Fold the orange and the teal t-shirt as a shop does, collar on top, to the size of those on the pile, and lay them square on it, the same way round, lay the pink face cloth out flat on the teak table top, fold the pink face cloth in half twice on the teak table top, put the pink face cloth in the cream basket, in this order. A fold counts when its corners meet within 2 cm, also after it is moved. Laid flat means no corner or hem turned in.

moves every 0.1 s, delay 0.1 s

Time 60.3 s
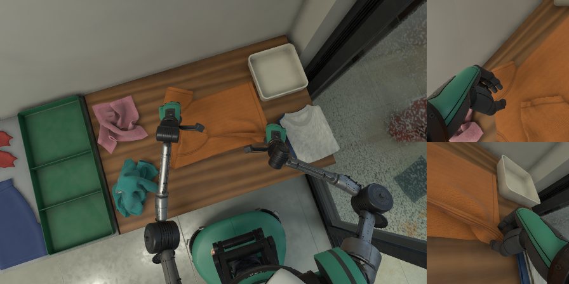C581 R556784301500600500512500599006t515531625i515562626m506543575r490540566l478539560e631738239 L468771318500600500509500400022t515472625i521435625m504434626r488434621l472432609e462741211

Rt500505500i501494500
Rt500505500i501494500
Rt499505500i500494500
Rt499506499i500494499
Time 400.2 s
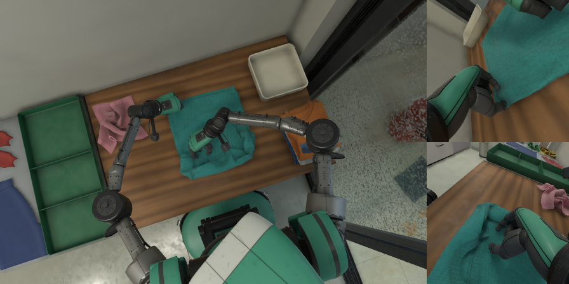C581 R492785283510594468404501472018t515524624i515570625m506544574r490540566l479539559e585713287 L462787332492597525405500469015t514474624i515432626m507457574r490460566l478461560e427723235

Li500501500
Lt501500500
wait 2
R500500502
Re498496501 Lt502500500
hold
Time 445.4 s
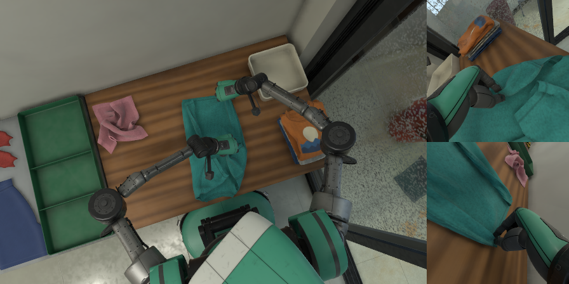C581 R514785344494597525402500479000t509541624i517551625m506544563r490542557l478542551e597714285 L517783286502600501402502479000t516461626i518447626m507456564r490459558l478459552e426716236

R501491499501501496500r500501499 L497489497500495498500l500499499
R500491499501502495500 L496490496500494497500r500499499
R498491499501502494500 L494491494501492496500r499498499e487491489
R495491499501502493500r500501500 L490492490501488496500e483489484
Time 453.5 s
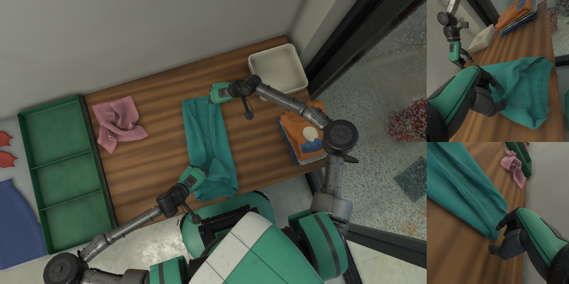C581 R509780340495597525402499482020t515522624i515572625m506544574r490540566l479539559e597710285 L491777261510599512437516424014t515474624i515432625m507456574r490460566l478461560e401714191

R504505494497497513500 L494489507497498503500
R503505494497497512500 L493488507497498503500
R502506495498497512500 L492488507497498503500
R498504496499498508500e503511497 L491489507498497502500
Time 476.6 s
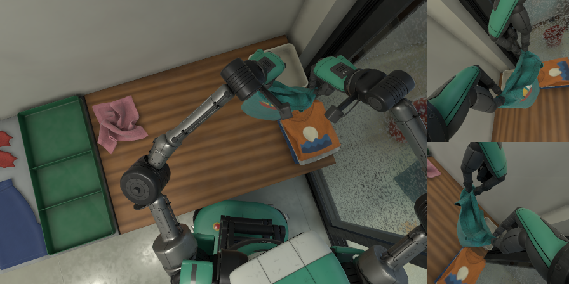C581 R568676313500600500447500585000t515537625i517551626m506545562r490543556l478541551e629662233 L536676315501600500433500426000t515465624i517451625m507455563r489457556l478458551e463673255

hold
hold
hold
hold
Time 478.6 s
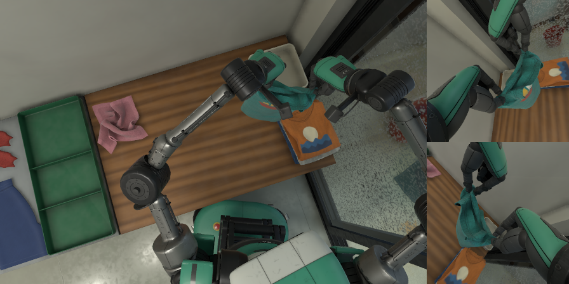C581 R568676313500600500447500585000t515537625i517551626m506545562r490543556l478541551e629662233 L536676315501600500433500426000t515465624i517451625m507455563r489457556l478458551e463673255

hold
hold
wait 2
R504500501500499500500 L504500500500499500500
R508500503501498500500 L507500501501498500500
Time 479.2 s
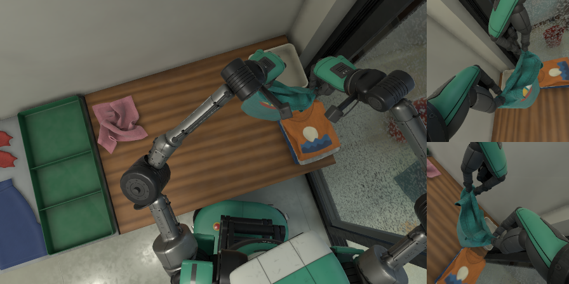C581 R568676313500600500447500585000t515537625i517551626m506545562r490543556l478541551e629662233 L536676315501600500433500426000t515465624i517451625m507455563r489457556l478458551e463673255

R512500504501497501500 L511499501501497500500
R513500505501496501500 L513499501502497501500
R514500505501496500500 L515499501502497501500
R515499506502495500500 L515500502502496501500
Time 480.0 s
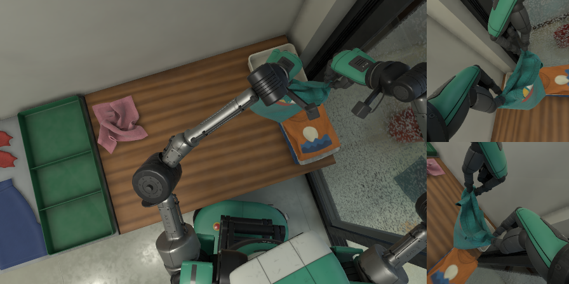C581 R579676318499600504437496578000t515537625i517552626m506545562r490543556l478541551e634666234 L547676317499600504441503419000t515465624i517451625m507455563r489457556l478458551e470671256

R520500507502494501500 L520500501503495501500
R520501507502494501500 L520500501503495500500
R519501507502493501500e504504500 L520501500503494500500e515493498
R518500507503493500500 L519501500503494500500e514492497
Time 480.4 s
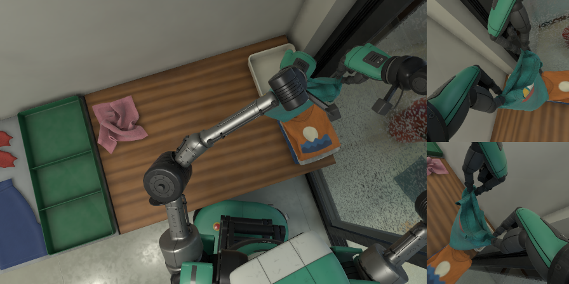C581 R587676321498600507431493572000t515537625i517552626m506545562r490543556l478541551e636669235 L555676318498600507447505415000t515465624i517451625m507455563r489457556l478458551e477669256

R518500506503493500500 L519501499503494500500
R518502506503493500500 L519502499503494500500
R517503506502493500500 L519502499503494500500
R516503506502493500500 L518503499502494500500
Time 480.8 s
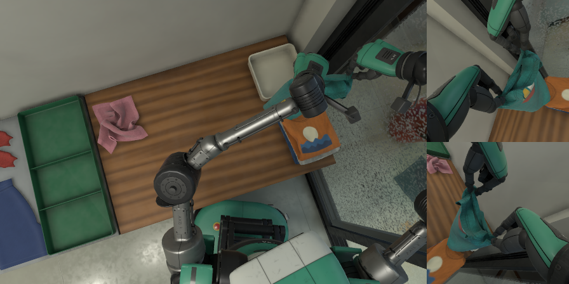C581 R594677324496599511424490564000t515537625i517552626m506545562r490543556l478541551e637671235 L563677318497599511455509411000t515465624i517451625m507455563r489457556l478458551e483666255

R515503505502493500500 L517503498502494500500
R514503504503493500500 L515503498502494500500
R513503504502494500500 L514502497503495500500
R512503504502495500500 L513503497502495500500
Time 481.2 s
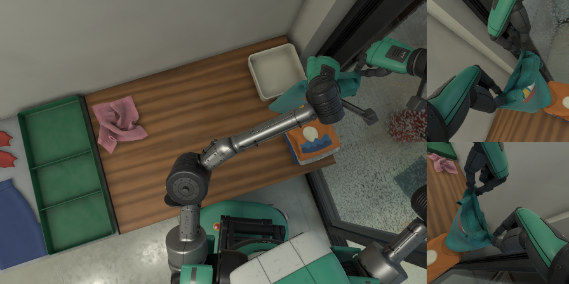C581 R600678326495599514418488556000t515537625i517552626m506545562r490543556l478541551e637673237 L570678317496599513462511408000t515465624i517451625m507455563r489457556l478458551e490665255

R509502503502495500500 L512503498502496500500
R509503502502495499500 L511502498502496500500
R508502502501496499500 L509501498502497500500
R506502502501497500500 L507501498501497500500
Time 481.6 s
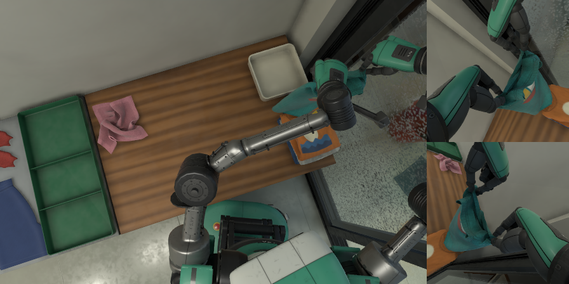C581 R604679327495599516414487550000t515537625i517552626m506545562r490543556l478541551e636675238 L574679317495599516467514406000t515465624i517451625m507455563r489457556l478458551e494665254

R503500501 L504501499
hold
hold
hold
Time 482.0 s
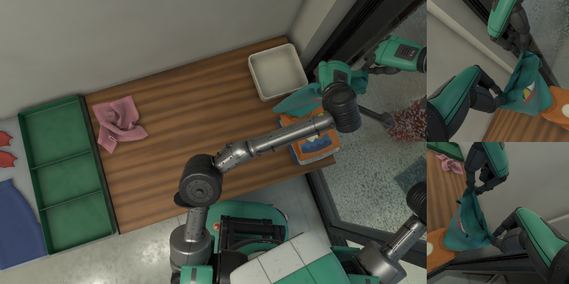C581 R605680328494598516414487549000t515537625i517552626m506545562r490543556l478541551e636675239 L576680316495598517469514406000t515465624i517451625m507455563r489457556l478458551e497665254

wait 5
R500498501 L499498501
R499496502501500500500 L499496502501500501500
R498495503 L499495503
R498495503502500501500 L499495503502500501500
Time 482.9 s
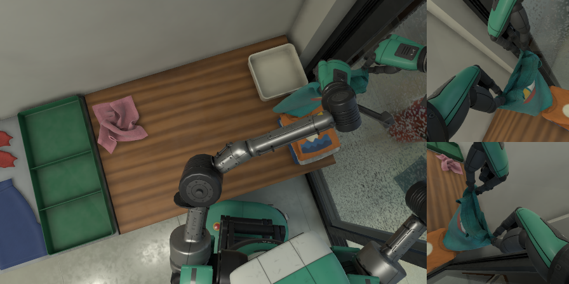C581 R605679328494598517414487549000t515537625i517552626m506545562r490543556l478541551e635675239 L576679317494598517469514406000t515465624i517451625m507455563r489457556l478458551e497665254

R499496504502500501500 L498496504502500500500
R498498504 L498497504502500500500
R498499505501500500500 L498499505
R498501504 L498501504
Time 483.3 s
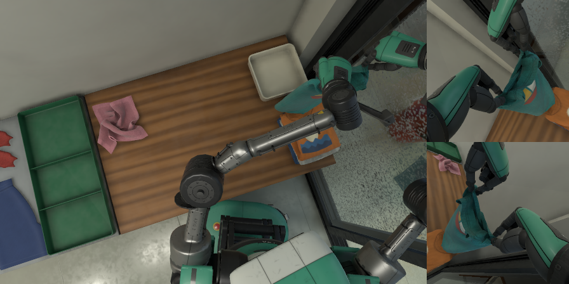C581 R605678330493598519414485548000t515537625i517552626m506545562r490543556l478541551e633675240 L575678319494598519469516406000t515465624i517451625m507455563r489457556l478458551e497665253

R499502504 L498502503
R499502502 L499502502501500500500
R499501501 L499501501
hold
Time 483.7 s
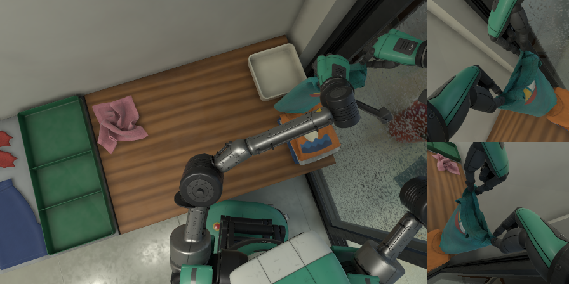C581 R604678332493598519414485548000t515537625i517552626m506545562r490543556l478541551e632675241 L575678320494598520469517406000t515465624i517451625m507455563r489457556l478458551e497665254

hold
hold
hold
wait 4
R501502498 L501502498
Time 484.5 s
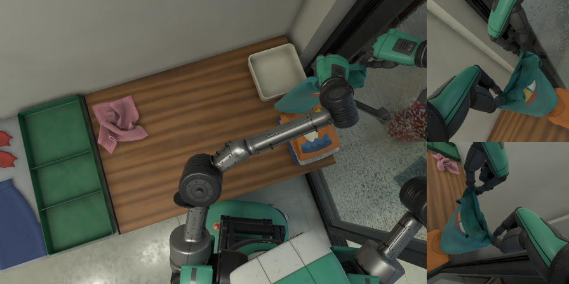C581 R604678332493598519414485548000t515537625i517552626m506545562r490543556l478541551e632675241 L574679320494598520469517406000t515465624i517451625m507455563r489457556l478458551e496665254

R501505497 L502505496499500500500
R502507495 L502507495e498498499
R502507494499500500500 L502507494499500500500
R503507493 L502507493499500500500
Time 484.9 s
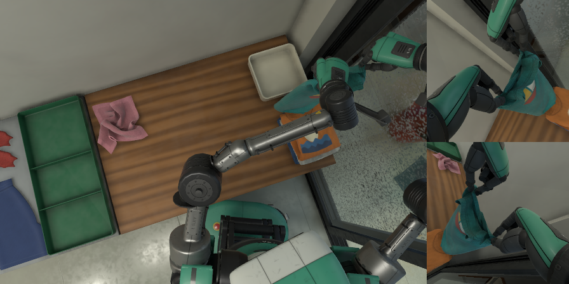C581 R604681331493598519414485548000t515537625i517552626m506545562r490543556l478541551e635676240 L575681319494598519469516406000t515465624i517451625m507455563r489457556l478458551e496665254

R503506491498500499500 L503507491498500500500
R504505489498500499500e512501491 L504505489498500499500
R505504487497500499500e511499490 L505504486497500499500
R507503484497500499500 L506503484497500499500
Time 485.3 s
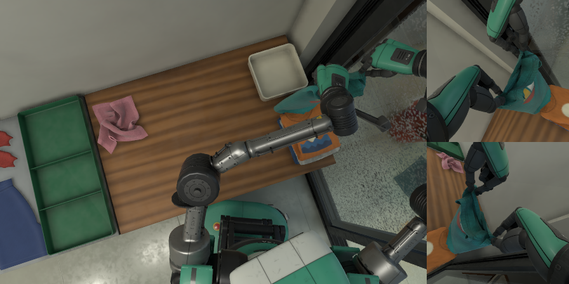C581 R606683327495598517414487549000t515537625i517552626m506545562r490543556l478541551e639678237 L576683315494598517469515406000t515465624i517451625m507455563r489457556l478458551e495665254

R507503482497500499500 L507503482497500499500
R507502480497499499500 L508502481497500499500
R507502480496499499500 L507503480496500499500
R507503481496500499500 L507504480496500499500
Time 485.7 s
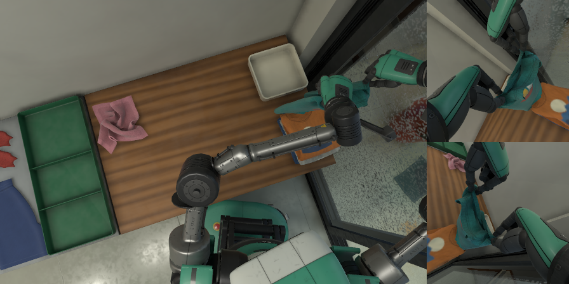C581 R609685320496599513413490549000t515537625i517552626m506545562r490543556l478541551e645678233 L579685308496599513469511405000t515465624i517451625m507455563r489457556l478458551e495665254

R507505482497500499500 L507505481497500499500
R507506482497500499500 L507506483497500499500
R507507483 L507507483
R506508484498500500500 L506509484498500500500e500498499
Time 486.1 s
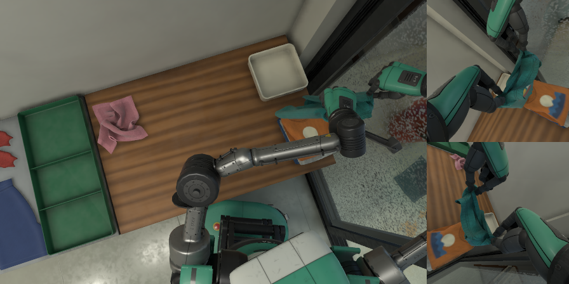C581 R611687312497600508413494549000t515537625i517552626m506545562r490543556l478541551e650680228 L582687301497600508470507405000t515465624i517451625m507455563r489457556l478458551e495665254

R506509485498500500500 L505509485498500500500e500498499
R505509486497500499500 L504509486497500499500e499500500
R505510488 L504509487
R504508489498500499500e507501490 L504508489498500499500
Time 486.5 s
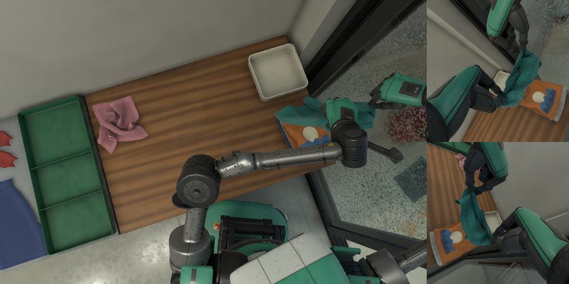C581 R614691306498600505413496549000t515537625i517552626m506545562r490543556l478541551e655682223 L584691294498600505470505405000t515465624i517451625m507455563r489457556l478458551e495664254

R504507490e507502491 L504507490
R503506491499500500500e506503492 L503507491498500500500
R503506492499500500500 L503506492
L502504496
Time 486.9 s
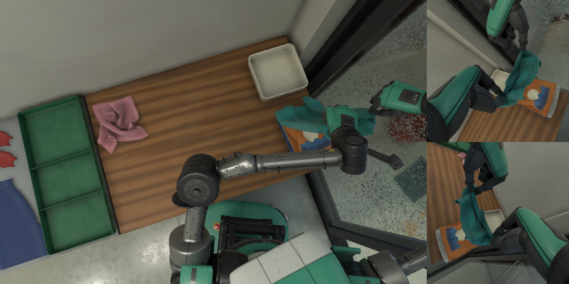C581 R615694302499600504413497550000t515537625i517552626m506545562r490543556l478541551e658684220 L586694291499600503470503405000t515465624i517451625m507455563r489457556l478458551e495665254

R500501498
L499500500
hold
hold
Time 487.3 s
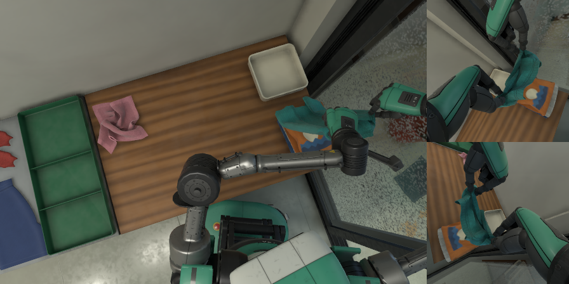C581 R616695302499600504413497550000t515537625i517552626m506545562r490543556l478541551e658684219 L586695290499600503470503405000t515465624i517451625m507455563r489457556l478458551e496665254

hold
hold
hold
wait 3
R501501497 L501501497
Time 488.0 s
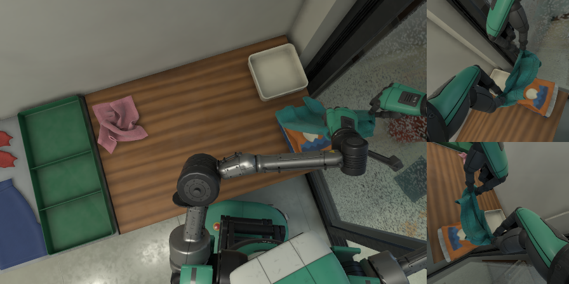C581 R615695302499600503413497550000t515537625i517552626m506545562r490543556l478541551e658684219 L586695290499600503470503405000t515465624i517451625m507455563r489457556l478458551e496665254

R503502495499500500500 L502502494
R504503492 L504503491499500499500
R505503490499500500500 L505503490
R505504489499500499500 L505504489
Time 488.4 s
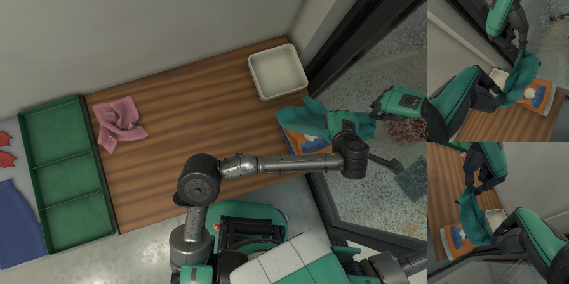C581 R617696299499600503413498550000t515537625i517552626m506545562r490543556l478541551e659685218 L587696288499600502470502405000t515465624i517451625m507455563r489457556l478458551e496665254

R505504488 L505504488499500500500
R505504489499500500500 L504504489
R504504489498500500500 L504504490498500500500
R504504491 L504504491
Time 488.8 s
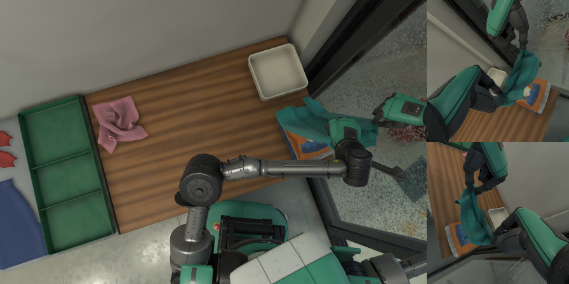C581 R619698295499600501413499550000t515537625i517552626m506545562r490543556l478541551e662687214 L589698283499600502470501405000t515465624i517451625m507455563r489457556l478458551e497665254

R503503493 L503503493
R502501496 L502501495
hold
hold
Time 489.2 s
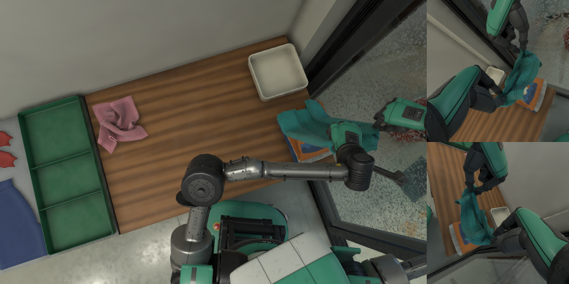C581 R620699292500600500413500550000t515537625i517552626m506545562r490543556l478541551e663688212 L590699281499600500470500405000t515465624i517451625m507455563r489457556l478458551e498666254

hold
hold
hold
hold
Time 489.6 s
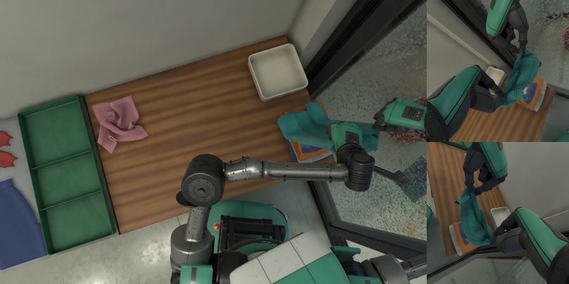C581 R620699293500600500413500550000t515537625i517552626m506545562r490543556l478541551e663688212 L590699281499600500470500405000t515465624i517451625m507455563r489457556l478458551e498665254

hold
hold
hold
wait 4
R501503499 L501503499
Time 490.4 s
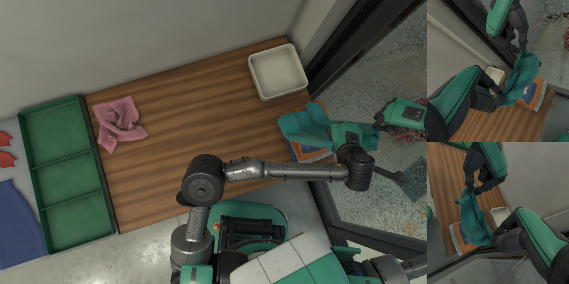C581 R620699293500600500413500550000t515537625i517552626m506545562r490543556l478541551e663688212 L590699281499600500470500405000t515465624i517451625m507455563r489457556l478458551e498666254

R502506498 L502507498
R504510496 L503510496
R505512495 L504511496
R505514495 L505513495e502501500
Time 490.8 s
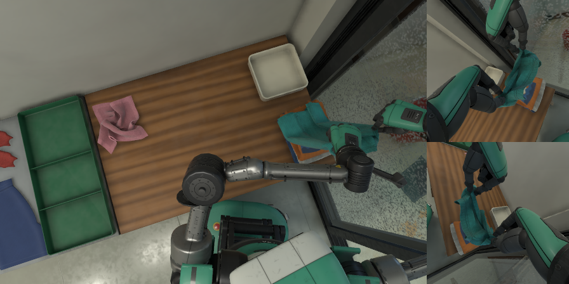C581 R621702292500600500413500550000t515537625i517552626m506545562r490543556l478541551e664689211 L591702280500600500470500405000t515465624i517451625m507455563r489457556l478458551e498666254

R505514494 L505515494e502501500
R505516493 L504516493
R504517492 L504517492499500499500
R504518491499500499500 L505518491
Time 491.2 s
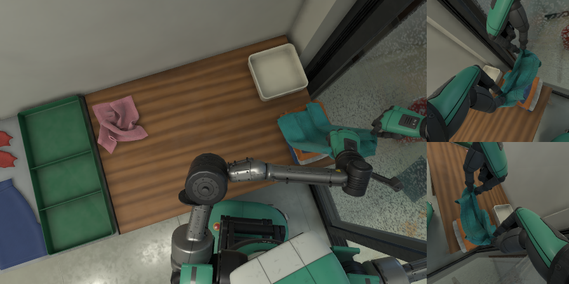C581 R623708289500600500413500550000t515537625i517552626m506545562r490543556l478541551e666692207 L593708278500600500470500405000t515465624i517451625m507455563r489457556l478458551e500667255

R504518490 L505519490
R504518491498500500500 L504519490499500500500
R504518491498500500500 L503518491498500500500
R503517493498500499500 L502517493497500499500
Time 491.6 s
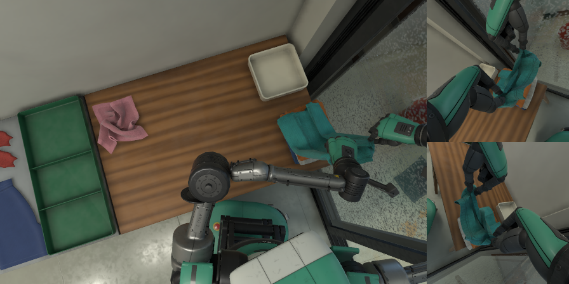C581 R624716286500600498413501550000t515537625i517552626m506545562r490543556l478541551e668696203 L595716274500600499470499405000t515465624i517451625m507455563r489457556l478458551e501669256

R502517494498500499500 L501517494497500499500
R501515495497499499500 L501515496498500499500e499503502
R501513496 L501513496498500499500
R500511497498500499500 L501511497498500499500
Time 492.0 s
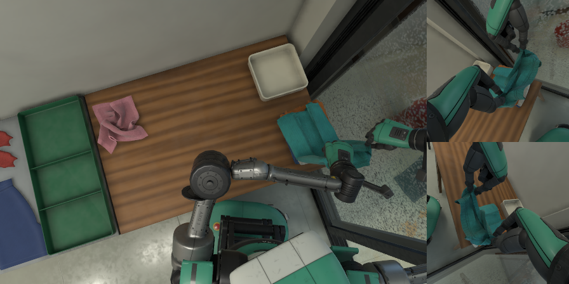C581 R625722283502600495413504549000t515537625i517552626m506545562r490543556l478541551e669698200 L596722272501600496469496405000t515465624i517451625m507455563r489457556l478458551e501672257

R500510497 L500510497
L499505499499500500500
hold
R500499500
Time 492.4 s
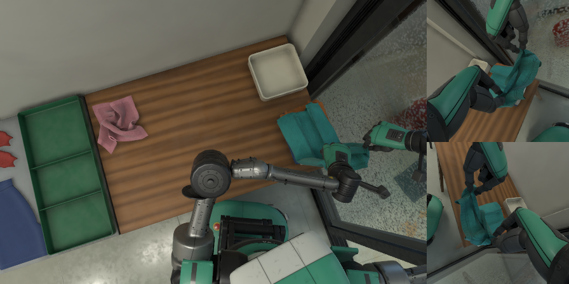C581 R625726282502600494413505549000t515537625i517552626m506545562r490543556l478541551e669699199 L596726271502600493469494405000t515465624i517451625m507455563r489457556l478458551e501673258

hold
hold
L500500500
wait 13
R498502502499500500500 L499501502499500500500
